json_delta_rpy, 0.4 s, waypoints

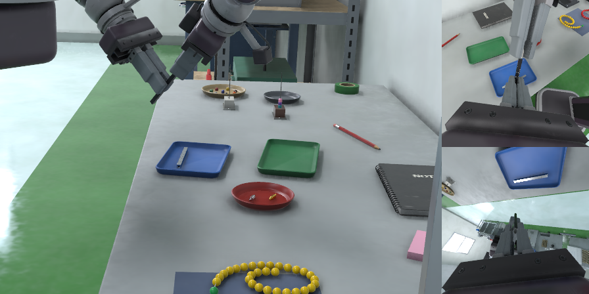R 468 -72 974, 10 71 -70, -84 -32 -44, 13. L 473 -19 936, 10 -71 -70, -99 0 -14, 6. Camera -375 -872 1201, 73 61 -30, 65 -76 3

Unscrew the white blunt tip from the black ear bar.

{"right": {"position": {"x": 0.1, "y": 0.7, "z": 0.1}, "rotation": {"roll": -0.4, "pitch": -2.5, "yaw": 2.4}, "grip": 0.00}, "left": {"position": {"x": 0.1, "y": -0.1, "z": -0.2}, "grip": 0.00}}
